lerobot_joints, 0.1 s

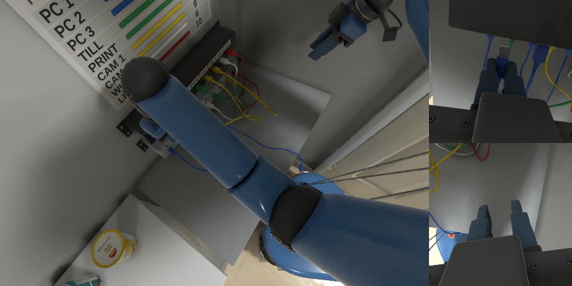R joints 20 -17 140 17 -99 -32, 385 -258 1042, 47 14 -87, 31 -95 1, 28. L joints -6 22 94 -1 -106 6, 588 165 1019, 17 0 -98, 0 -100 0, 13. Torso joints 789. Base. Camera 308 269 1464, 34 -29 -90, -81 -57 -13
{"right_j1.pos": 20.2, "right_j2.pos": -17.2, "right_j3.pos": 140.2, "right_j4.pos": 17.5, "right_j5.pos": -98.7, "right_j6.pos": -31.9, "right_grip.pos": 30, "left_j1.pos": -6.1, "left_j2.pos": 22.2, "left_j3.pos": 94.3, "left_j4.pos": -1.0, "left_j5.pos": -106.5, "left_j6.pos": 5.5, "left_grip.pos": 14, "t1.pos": 788.7, "forward.pos": 0.0, "left.pos": 0.0, "turn_left.pos": 0.0}

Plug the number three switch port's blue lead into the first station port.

{"right_j1.pos": 20.2, "right_j2.pos": -17.1, "right_j3.pos": 140.2, "right_j4.pos": 17.4, "right_j5.pos": -98.8, "right_j6.pos": -31.9, "right_grip.pos": 30, "left_j1.pos": -6.1, "left_j2.pos": 24.9, "left_j3.pos": 90.1, "left_j4.pos": -0.9, "left_j5.pos": -107.3, "left_j6.pos": 5.5, "left_grip.pos": 0, "t1.pos": 788.7, "forward.pos": 0.2, "left.pos": 0.0, "turn_left.pos": 0.0}
